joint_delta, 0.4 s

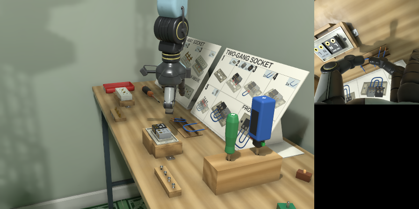R joints 6 74 3 105 -6 -3 -32, 624 -15 89, 8 5 -100, 84 54 9, 10, tips 0 -17 158, 30 123 159, 0 15 160, -30 123 159. Torso joints 886. Camera -110 -606 459, 70 62 -35, 66 -75 0

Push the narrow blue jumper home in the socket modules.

R548517552415308606310501t500500500i500502498m500500500r500502498
